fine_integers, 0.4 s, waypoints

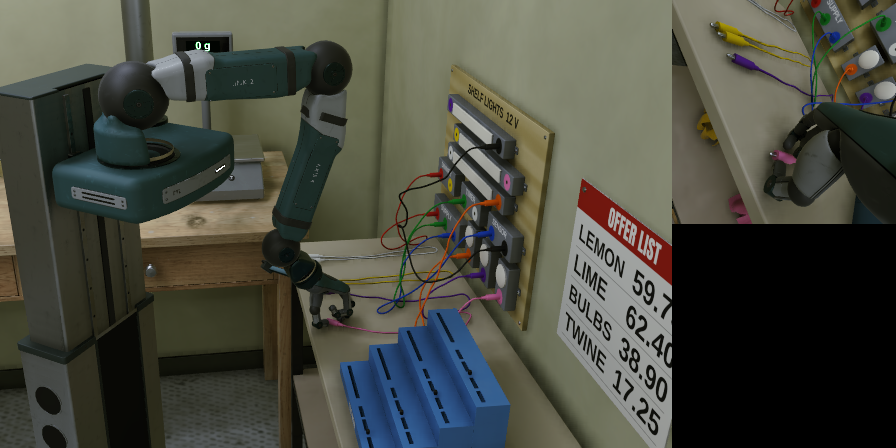R 316 269 -3, 15 -9 -98, 52 85 1, 10, tips 18 29 106, 18 65 107, 6 43 74. Base. Camera 879 -1002 854, -37 83 -41, 91 41 2
31558,26918,-257,8040,28588,-616,1041,1763,2883,10645,1755,6531,10740,626,4316,7377,0,0,0

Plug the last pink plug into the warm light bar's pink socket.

32007,26759,-217,9748,28817,-556,1079,1764,2854,10602,1770,6507,10722,624,4324,7397,1,0,0
